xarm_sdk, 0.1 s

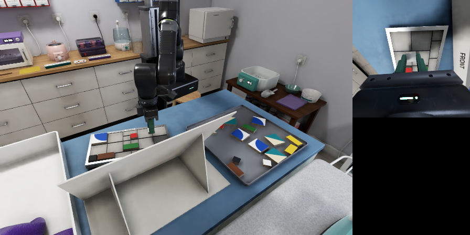R 427 -411 64, 0 1 -100, 92 -39 0, 26. Base. Camera 944 -711 541, -62 52 -58, 64 77 1
arm.set_servo_cartesian([427.2, -411.0, 63.7, -179.8, -0.3, 66.8])
arm.set_gripper_position(201)
base.move(0.0, 0.0, 0.0)

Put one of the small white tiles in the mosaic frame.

arm.set_servo_cartesian([397.8, -455.6, 60.7, -180.0, 0.1, 65.3])
arm.set_gripper_position(127)
base.move(0.2, 0.1, 0.0)
